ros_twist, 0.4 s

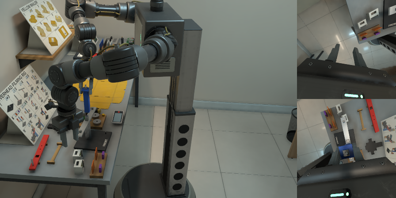R 405 107 287, 9 33 -94, 96 -28 0, 36. L 461 461 268, 0 0 -100, -74 -67 0, 43. Base. Camera 338 1418 1002, -16 -85 -50, -99 16 4

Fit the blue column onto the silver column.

right_twist: {linear: {x: 0.004, y: 0.020, z: -0.004}, angular: {x: 0.00, y: 0.00, z: 0.00}}
right_gripper: {position: 0.026}
left_twist: {linear: {x: 0.000, y: 0.000, z: 0.000}, angular: {x: 0.00, y: 0.00, z: 0.00}}
left_gripper: {position: 0.043}
cmd_vel: {linear: {x: 0.000, y: 0.000}, angular: {z: 0.000}}
